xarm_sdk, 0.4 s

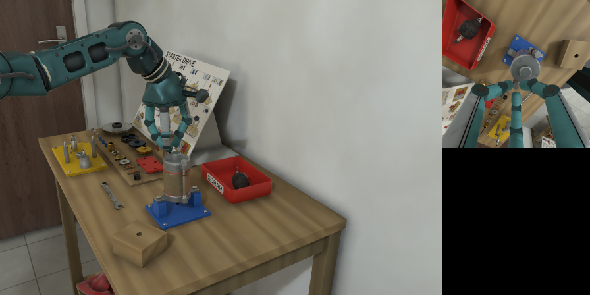R 567 63 162, 5 1 -100, -100 4 -5, 14, tips 0 -15 153, 13 8 152, -13 8 153. Base. Camera 187 -659 494, 54 75 -39, 81 -58 2
arm.set_servo_cartesian([567.3, 63.3, 162.2, -177.0, 0.8, -92.2])
arm.set_gripper_position(81)
arm.move_thumb(0.0, -15.3, 152.7)
arm.move_index(13.3, 7.7, 152.3)
arm.move_middle(-13.3, 7.7, 152.6)
base.move(0.0, 0.0, 0.0)

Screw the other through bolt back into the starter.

arm.set_servo_cartesian([567.9, 65.2, 156.0, -177.1, 0.7, -93.1])
arm.set_gripper_position(42)
arm.move_thumb(0.0, -10.8, 152.7)
arm.move_index(9.8, 5.7, 152.3)
arm.move_middle(-9.8, 5.2, 152.6)
